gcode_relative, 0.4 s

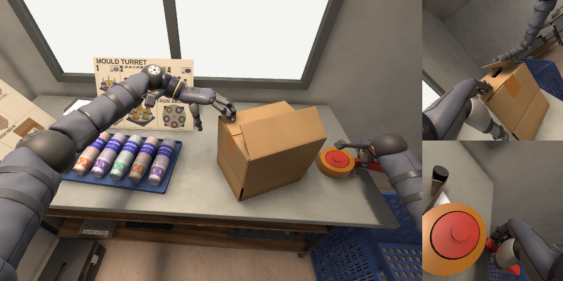R 600 -508 830, -4 -30 -95, 95 -32 6, 16, tips 13 29 125, 21 61 126, 4 60 124, -12 59 121, -29 57 109. L 595 20 991, -11 -46 -88, 7 88 -47, 96, tips 15 10 124, 21 -104 125, 4 -105 125, -13 -105 122, -28 -102 103. Base. Head 4 46. Camera 128 4 1392, 70 4 -72, 6 -100 0

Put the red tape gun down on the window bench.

T1 G91 G1 X-28.7 Y9.4 Z-6.9 A2.9 B-1.3 C-20.6 S1.3
T1 M100 (thumb) 1.0 -0.5 -0.1
T1 M100 (index) 0.6 -1.3 -1.4
T1 M100 (little) 1.1 0.3 0.1
T2 G91 G1 X0.0 Y0.0 Z0.0 A0.0 B0.0 C0.0 S84.3
